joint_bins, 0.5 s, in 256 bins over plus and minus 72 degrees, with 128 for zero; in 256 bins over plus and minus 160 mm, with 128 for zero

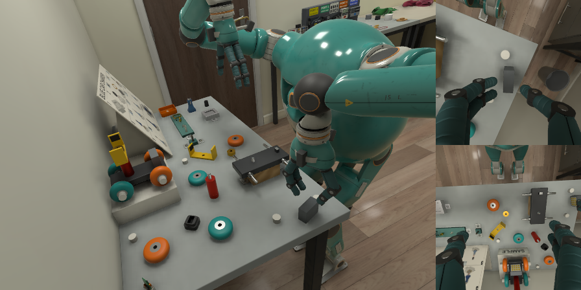R joints 126 40 -49 100 114 -115 8, 371 -10 274, 0 0 -100, 0 100 0, 126, tips 0 -75 146, 12 74 147, -12 74 147. L joints 95 103 -64 136 104 -84 -16, 352 306 75, 0 1 -100, -29 96 1, 36, tips 0 28 145, 12 -26 147, -12 -26 147. Torso joints 412. Base. Camera 635 615 489, -24 -80 -54, -91 38 -16

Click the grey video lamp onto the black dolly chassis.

128 128 128 128 128 128 128 255 128 128 128 128 128 128 128 128 128 121 127 125 129 120 135 129 74 128 128 128 128 128 128 128 128 128 128 128 128 128
